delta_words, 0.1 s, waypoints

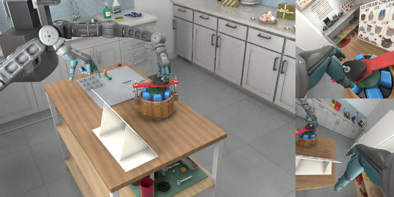R -294 541 1111, 0 100 0, 100 0 9, 72, tips 15 -12 123, 16 105 124, 7 44 75, -10 40 66. L 45 790 1581, -1 100 0, -31 0 95, 85, tips 15 3 124, 24 -97 126, 6 -97 125, -10 -40 66. Base. Camera 1035, -3 51 86, 100 6 0

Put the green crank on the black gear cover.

R down 1 close 1t500500500i500500500m500500500r500500499 L right 0 close 1t500502500i500500500m500500500r500500500 B500500500
